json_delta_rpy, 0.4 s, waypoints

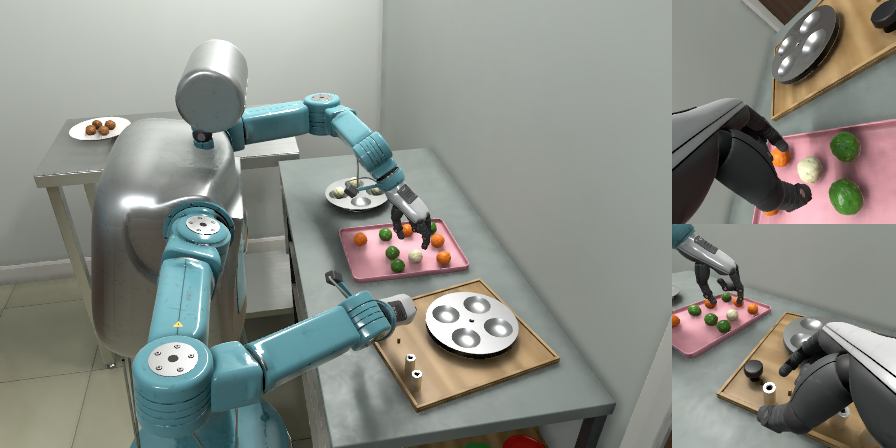R 408 -277 81, -16 59 -79, 97 25 0, 26, tips 15 18 124, 15 76 126, 6 43 75. L 546 -15 67, 13 12 -98, -64 76 0, 30, tips 15 -16 124, 15 -78 126, 6 -44 74. Base. Camera 211 -1045 793, 13 83 -54, 99 -16 -2

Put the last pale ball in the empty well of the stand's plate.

{"right": {"position": {"x": 0.2, "y": -0.2, "z": -0.2}, "thumb": {"thumb_x": 0.5, "thumb_y": 0.0, "thumb_z": 0.0}, "index": {"index_x": -0.1, "index_y": -0.4, "index_z": 0.0}, "middle": {"middle_x": 0.0, "middle_y": 0.0, "middle_z": 0.1}}, "left": {"position": {"x": 13.3, "y": -2.6, "z": -39.5}, "grip": 0.18, "thumb": {"thumb_x": 0.1, "thumb_y": -8.6, "thumb_z": 0.0}, "index": {"index_x": 0.1, "index_y": 13.1, "index_z": -0.9}, "middle": {"middle_x": -0.7, "middle_y": 0.1, "middle_z": -0.1}}}
